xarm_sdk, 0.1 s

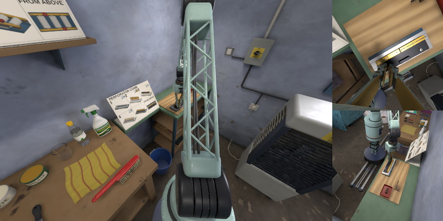R 530 -599 916, 1 0 -100, -60 -80 0, 7. Base. Camera 36 147 1600, 50 -57 -65, -75 -66 0
arm.set_servo_cartesian([529.9, -598.6, 915.6, -179.8, -0.4, -36.7])
arm.set_gripper_position(36)
base.move(0.0, 0.0, 0.0)

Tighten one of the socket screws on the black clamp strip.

arm.set_servo_cartesian([530.2, -598.6, 915.5, -180.1, -0.1, -37.0])
arm.set_gripper_position(0)
base.move(0.1, -0.1, 0.0)
